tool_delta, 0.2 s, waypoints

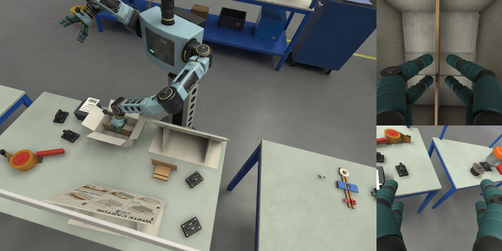R -626 647 1087, -66 49 -58, -75 -38 54, 112, tips 19 -66 131, 19 66 131, -19 66 131, -19 -66 131. L -343 968 643, -26 97 2, 25 5 97, 18, tips 19 17 131, 19 -17 131, -19 -17 131, -19 17 131. Base. Camera 1835, 6 81 58, 100 -8 0

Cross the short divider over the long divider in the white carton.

R500500500500500500500 L518497432500500500514t500507500i500492500m500493500r500507500 B500499501
